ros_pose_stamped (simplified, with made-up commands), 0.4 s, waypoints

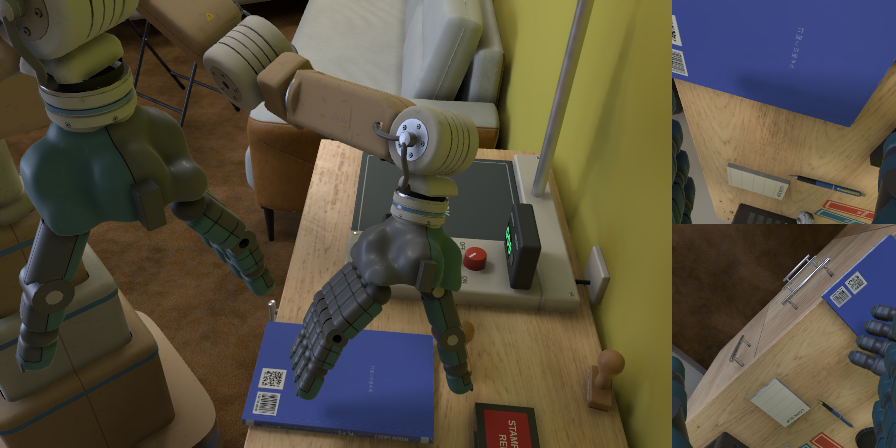R 654 34 289, 0 0 -100, 0 100 0, 156, tips 0 -96 181, 43 93 184, 14 93 184, -14 93 184, -43 93 184. L 739 254 94, 22 -40 -89, 56 80 -23, 156, tips 0 96 181, 43 -93 183, 14 -93 183, -14 -93 183, -43 -93 183. Camera 1063 -74 681, -61 48 -63, 62 78 0
right_pose: {position: {x: 0.6544, y: 0.0344, z: 0.2887}, orientation: {x: 0.000, y: -1.000, z: 0.001, w: 0.001}}
right_gripper: {position: 0.1564}
right_thumb: {thumb_x: 0.0000, thumb_y: -0.0958, thumb_z: 0.1806}
right_index: {index_x: 0.0427, index_y: 0.0929, index_z: 0.1837}
right_middle: {middle_x: 0.0142, middle_y: 0.0929, middle_z: 0.1837}
right_ring: {ring_x: -0.0142, ring_y: 0.0929, ring_z: 0.1837}
right_little: {little_x: -0.0427, little_y: 0.0929, little_z: 0.1837}
left_pose: {position: {x: 0.7392, y: 0.2536, z: 0.0935}, orientation: {x: 0.269, y: 0.934, z: -0.169, w: 0.165}}
left_gripper: {position: 0.1564}
left_thumb: {thumb_x: 0.0000, thumb_y: 0.0964, thumb_z: 0.1806}
left_index: {index_x: 0.0427, index_y: -0.0933, index_z: 0.1835}
left_middle: {middle_x: 0.0142, middle_y: -0.0933, middle_z: 0.1835}
left_ring: {ring_x: -0.0142, ring_y: -0.0933, ring_z: 0.1835}
left_little: {little_x: -0.0427, little_y: -0.0933, little_z: 0.1835}

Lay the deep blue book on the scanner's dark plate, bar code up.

right_pose: {position: {x: 0.6548, y: 0.0344, z: 0.2884}, orientation: {x: 0.000, y: -1.000, z: 0.001, w: 0.001}}
left_pose: {position: {x: 0.7387, y: 0.2547, z: 0.0828}, orientation: {x: 0.269, y: 0.934, z: -0.168, w: 0.166}}
left_thumb: {thumb_x: 0.0000, thumb_y: 0.0965, thumb_z: 0.1808}
